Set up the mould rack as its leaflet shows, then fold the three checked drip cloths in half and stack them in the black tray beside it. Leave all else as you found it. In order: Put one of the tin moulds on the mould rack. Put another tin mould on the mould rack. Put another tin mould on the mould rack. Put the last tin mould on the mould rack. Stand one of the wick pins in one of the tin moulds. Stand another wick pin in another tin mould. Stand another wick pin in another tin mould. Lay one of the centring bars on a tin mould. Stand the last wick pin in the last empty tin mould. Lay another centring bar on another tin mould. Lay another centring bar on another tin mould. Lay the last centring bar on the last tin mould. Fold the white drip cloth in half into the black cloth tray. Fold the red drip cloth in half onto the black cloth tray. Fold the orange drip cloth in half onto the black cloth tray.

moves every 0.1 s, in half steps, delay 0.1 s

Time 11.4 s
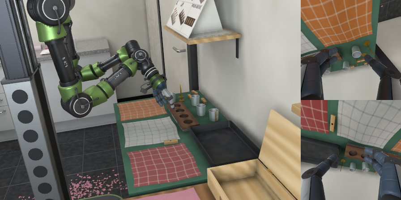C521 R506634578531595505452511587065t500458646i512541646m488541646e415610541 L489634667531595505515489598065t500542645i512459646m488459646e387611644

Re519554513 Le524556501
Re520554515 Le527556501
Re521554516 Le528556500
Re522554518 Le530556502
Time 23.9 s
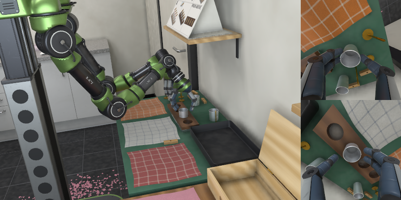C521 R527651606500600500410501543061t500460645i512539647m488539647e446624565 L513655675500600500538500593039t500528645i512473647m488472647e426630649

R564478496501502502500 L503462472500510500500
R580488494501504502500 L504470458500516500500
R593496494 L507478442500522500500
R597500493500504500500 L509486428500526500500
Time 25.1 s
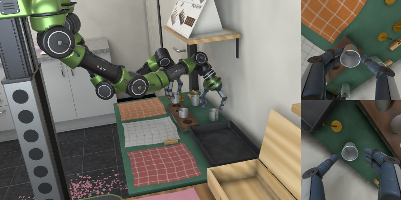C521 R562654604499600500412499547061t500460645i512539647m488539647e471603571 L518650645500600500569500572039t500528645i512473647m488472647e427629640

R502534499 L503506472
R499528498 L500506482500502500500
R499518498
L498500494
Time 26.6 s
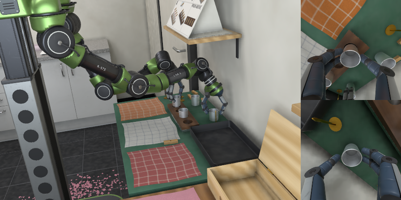C521 R563660604499600500412499547048t500467645i512532647m488532647e471603571 L518652641500600500571500571039t500528645i512473647m488472647e427629639

Rt500505500i500494500m500495500 L499510498
Rt500505500i500494500m500495500 L499510498
Rt500505500i500494500m500495500 L497510500
Rt500500499i500499499m500499500 L497510500
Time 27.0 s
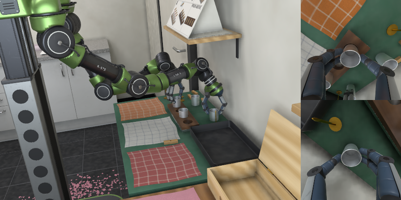C521 R563660604499600500412499547040t500471646i512528647m488528647e471603571 L518654641500600500571500571039t500528645i512473647m488472647e426630639

Rt500504499i500496499m500498500 L497510500
Rt500507498i500494498m500496499 L499510498
Rt500510498i500492498m500494498 L499508498
hold
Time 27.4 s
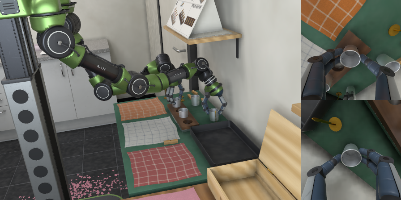C521 R563660604499600500412499547038t500472645i512527647m488527647e471603571 L518656641500600500571500571039t500528645i512473647m488472647e425630639

Ri500492498m500493498 L497502500
Rm500494499
hold
L500498500
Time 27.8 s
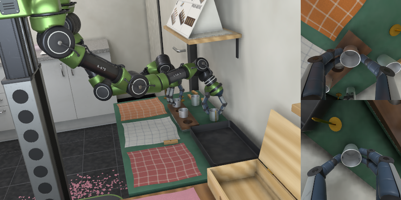C521 R563660604499600500412499547038t500472645i512527647m488527646e471603571 L518656641500600500571500571039t500528645i512473647m488472647e425630639

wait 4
Lt500497499i500503499m500504499
Lt500501500i500501500m500501500
Lt500502500i500498500m500498500
Lt500502500i500497500m500497500
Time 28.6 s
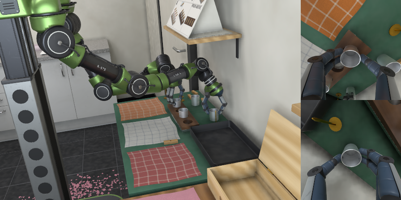C521 R563660604499600500412499547038t500472645i512527647m488527646e471603571 L518656641500600500571500571041t500530645i512473647m488472647e425630639

Lt500503500i500495500m500495500
Lt500508500i500491500m500492500
Lt500509500i500490500m500491500
hold
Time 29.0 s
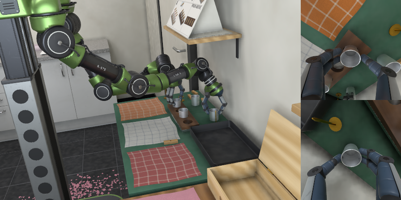C521 R563660604499600500412499547038t500472645i512527647m488527646e471603571 L518656641500600500571500571052t500535645i512466647m488466647e425630639

hold
hold
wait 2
R497488500 L497488500
R497478500 L497478500
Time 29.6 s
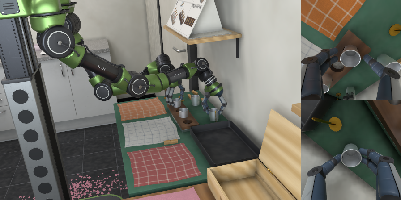C521 R563660604499600500412499547038t500472645i512527647m488527646e471603571 L518656641500600500571500571062t500540645i512461647m488461647e425630639

R496464498 L503464503
R493456498 L509456505500498500500
R484452493500498500500 L524458514500494500500
R473454486500494500500 L540466524500492500500
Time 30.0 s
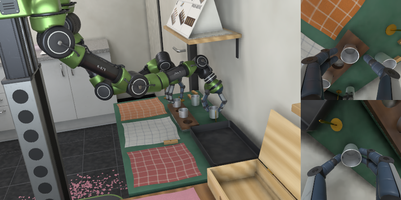C521 R562655604499600500412499547038t500472645i512527647m488527646e471604570 L519651642500600500570500571062t500540645i512461647m488461647e429629639

R455464477499490498500 L560478536500488500500
R439476467499486498500 L574490546500486500500
R423486460500482500500 L583498551500484500500
R411492454500480500500 L587502553502484499500
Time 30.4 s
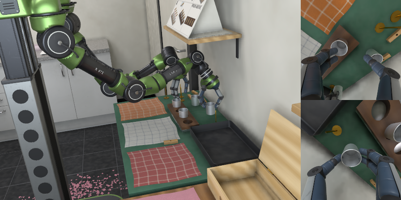C521 R555649601500600500409500542038t500472645i512527647m488527646e463613566 L529648647500600500566500575062t500540645i512461647m488461647e439623641

R407496452500480500500 L582508549502484499500
R407500452500480500500 L571514543502486499500
R412502456500482500500 L551526531
R418504463498484501500 L533534522500494497500
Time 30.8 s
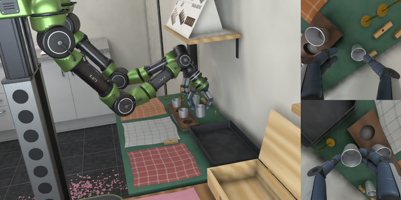C521 R541649593501600500405501531038t500472645i512527647m488527646e451624559 L542650655499600500559500581062t500540645i512461647m488461647e449616643

R433506475498488501500 L517540512
R447508486 L507542505
R464508494500496500500 L501538502
R476506499 L500532500500500500500
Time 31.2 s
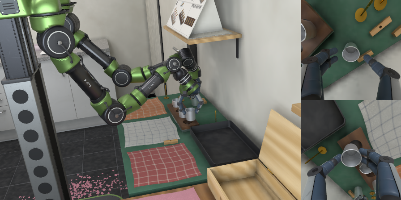C521 R531650589501600500403500525038t500472645i512527647m488527646e443628555 L546656657500600500557500582062t500540645i512461647m488461647e450615644

R486504501
hold
L497502500
hold
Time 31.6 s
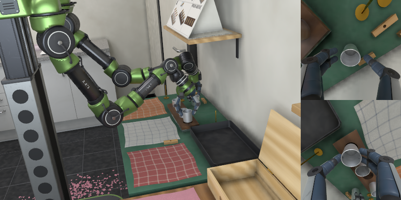C521 R529651589501600500403501525038t500472645i512527647m488527646e442629555 L546659657500600500557500582062t500540645i512461647m488461647e450615644

hold
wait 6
R497502500 Lt500495501i500505500m500505500
hold
R497506500 Lt500495500i500505500m500505500
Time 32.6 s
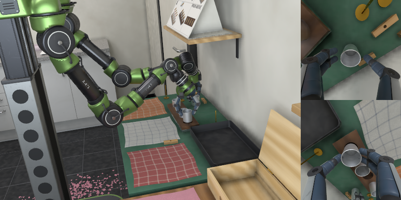C521 R528651589501600500403501525038t500472645i512527647m488527646e441629555 L546660657500600500557500582059t500538645i512462647m488462647e449615644

R499508498 Lt500495500i500505500m500505500
R499510498 Lt500495500i500505500m500505500
R499512498 Lt500495500i500505500m500505500
R497512500 Lt500495500i500505500m500506500
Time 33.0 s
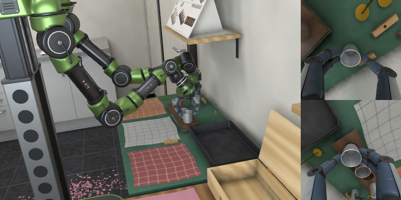C521 R529653589501600500403501524038t500472645i512527647m488527646e441629554 L546660657500600500557500582047t500532646i512468647m488468647e449615644

R497512500 Lt500495500i500505500m500506500
R497512500 Lt500495500i500505500m500506500
R497512500 Lt500500499i500505500m500501500
R497510500 Lt500497499i500501499m500503499
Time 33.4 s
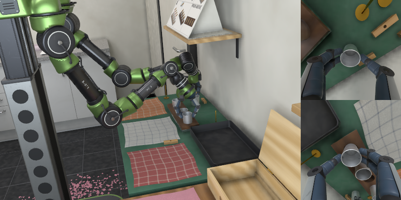C521 R528655589501600500403501525038t500472645i512527647m488527646e440630554 L546660657500600500557500582040t500529646i512472647m488472647e449615644

R497508500 Lt500494498i500503499m500505498
Lt500489498i500505499m500507498
Li500506499m500507498
hold
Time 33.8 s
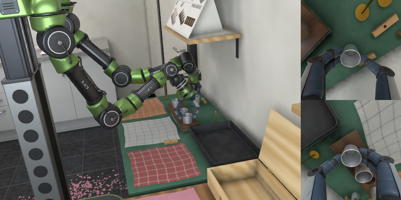C521 R528656589501600500403501525038t500472645i512527647m488527646e440630554 L546660657500600500557500582038t500528645i512472647m488473647e449615644

R500498500 Li500507498m500508498
Lt500492498
hold
hold
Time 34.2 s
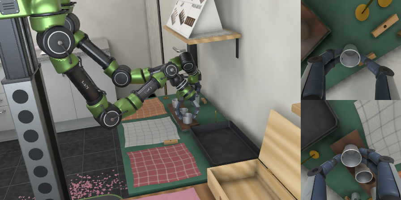C521 R528656589501600500403501525038t500472645i512527647m488527646e440630554 L546660657500600500557500582038t500528645i512473646m488472647e449615644

hold
Rt500504499i500496499m500496499
Rt500499500i500499500m500499500
Rt500498500i500502500m500502500
Rt500498500i500503500m500503500
Rt500497500i500504500m500505500
Rt500493500i500508500m500508500
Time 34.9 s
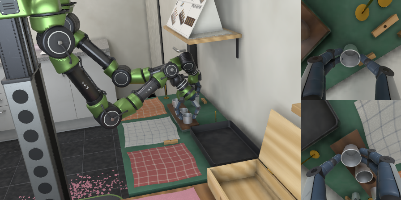C521 R529656589501600500403501525044t500469645i512530647m488530647e440630554 L546660657500600500557500582038t500528645i512473646m488472647e449615644

Rt500492500i500508500m500508500
Rt500494500
hold
hold
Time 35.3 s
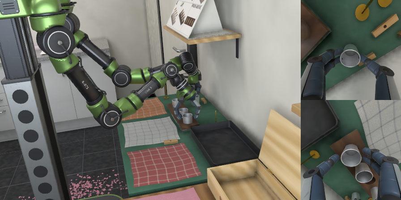C521 R529656589501600500403501525059t500462645i512537647m488537647e440630554 L546660657500600500557500582038t500528645i512473646m488472647e449615644

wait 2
R497490500
R499478498 L499496498
R500462497 L499488498
R508452494 L499478498
R520448486500504497500 L497464497
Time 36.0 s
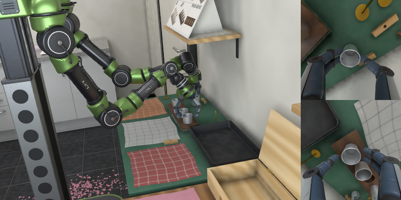C521 R529653589501600500403501524059t500462645i512537647m488537647e441629555 L546659657500600500557500582038t500528645i512473646m488472647e450615644

R535450479502506496500 L495454494500502500500
R552454468501508494500 L492450484500504500500
R565462460502510493500 L486452470500510500500
R574468455501510492500 L477462449500516500500
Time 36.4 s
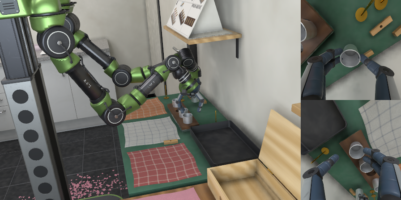C521 R535645586503600501404502527059t500462645i512537647m488537647e447626555 L545652656500600500559500581038t500528645i512473646m488472647e450615643

R574474455502510490500 L470474432500522500500
R564478461501510492500 L462484415500526500500
R550482469502508493500 L457490406500528500500
R532488479 L450494404500530500500
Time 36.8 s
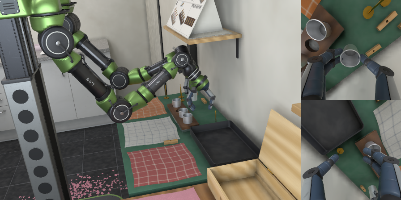C521 R546641579507600501406506533059t500462645i512537647m488537647e454623554 L541648645500600500568500574038t500528645i512473646m488472647e445619638

L445496408500530500500
L439500419498530501500
L433504431498528501500
L436508447498522501500
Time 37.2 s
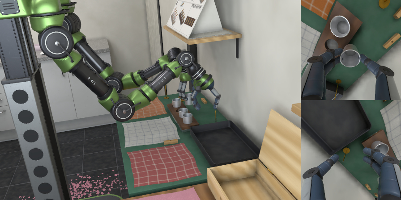C521 R550640577508600502406507534059t500462645i512537647m488537647e455622554 L532648631500600500579500561038t500528645i512473646m488472647e437623634

L440512461500516500500
L455512477500510500500
L469510487500506500500
L482506494
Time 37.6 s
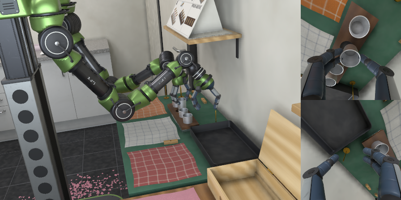C521 R550640577508600502406507534059t500462645i512537647m488537647e455622554 L523650624500600500584500554038t500528645i512473646m488472647e430627634

hold
hold
hold
hold
hold
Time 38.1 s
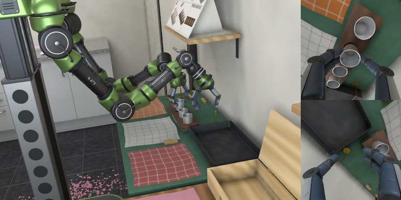C521 R550640577508600502406507534059t500462645i512537647m488537647e455622554 L522651624500600500585500553038t500528645i512473646m488472647e429628634

hold
L498498501
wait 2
L498500501
L497502503
L497504503
L496506501
L497506500
L497508500
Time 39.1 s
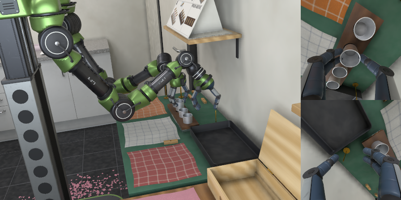C521 R550640577508600502406507534059t500462645i512537647m488537647e455622554 L522651624500600500585500553038t500528645i512473646m488472647e429628634

L497510500
L498510501
L498510501
L498510501
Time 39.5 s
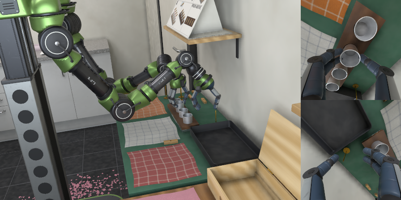C521 R550640577508600502406507534059t500462645i512537647m488537647e455622554 L522653624500600500585500553038t500528645i512473646m488472647e428628634

L497510500
L497510500
L497510500
R497498500
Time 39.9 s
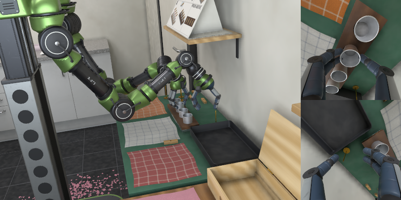C521 R550640577508600502406507534059t500462645i512537647m488537647e455622554 L522655624500600500585500553038t500528645i512473646m488472647e428629634

L498504501
hold
hold
hold
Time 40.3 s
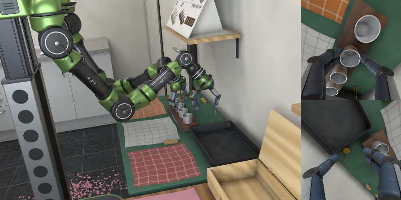C521 R550640577508600502406507534059t500462645i512537647m488537647e455622554 L522656624500600500585500553038t500528645i512473646m488472647e427629634

Lt500494499i500505499m500506499
Lt500498500i500502500m500502500
Lt500501500i500499500m500499500
Lt500502500i500498500m500498500
Lt500503500i500496500m500497500
Lt500504500i500496500m500496500
Lt500509500i500492500m500492500
hold
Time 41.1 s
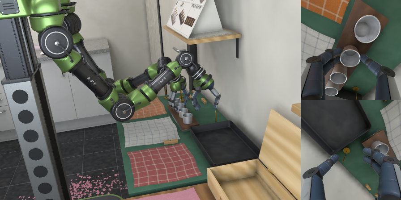C521 R550640577508600502406507534059t500462645i512537647m488537647e455622554 L522656624500600500585500553046t500532646i512469647m488469647e427629634

hold
Lt500502500
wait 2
Rt500498501i500502501m500502501
Rt500489503i500511502m500511502
Rt500476503i500519502m500524502
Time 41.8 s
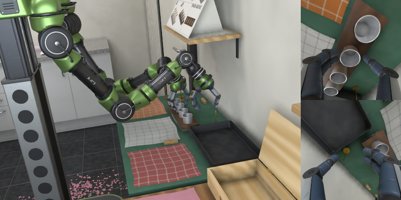C521 R550640577508600502406507534061t500460646i512539647m488538647e455622554 L522656624500600500585500553059t500539646i512463647m488463647e427629634

Rt500469500i500530500m500527501
Rt500477498i500527498m500526498
Rt500484497i500519497m500517497
hold
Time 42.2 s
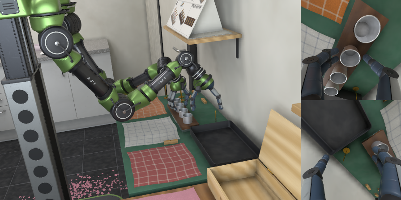C521 R550640577508600502406507534121t500430647i512569648m488568648e455622554 L522656624500600500585500553059t500539646i512463647m488463647e427629634

hold
hold
R496498498506502501500t500508500i500492500m500491500 L497488500t500492500i500508500m500509500
R496498495511506501500t500512500i500488500m500488500 L497478500t500488500i500512500m500512500
R494498492520510502500i500488500m500488500 L497462500497500500500t500488500i500512500m500512500
